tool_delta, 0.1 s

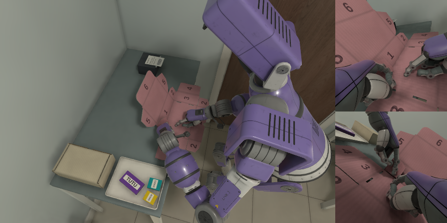R 102 948 553, -27 96 1, -96 -27 11, 0, tips 33 78 94, 29 110 121, 5 40 64, -10 38 59. L 12 920 479, 26 96 12, 46 -1 -89, 0, tips 32 -78 95, 30 -109 122, 6 -40 64, -10 -37 58. Base. Camera 1670, 0 83 56, 100 1 0

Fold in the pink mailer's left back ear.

R498490512507498499500t500500500i496469505m500500500r500500501 L501515494498504500500t500500499i500498499m500500500r500500500 B500500500
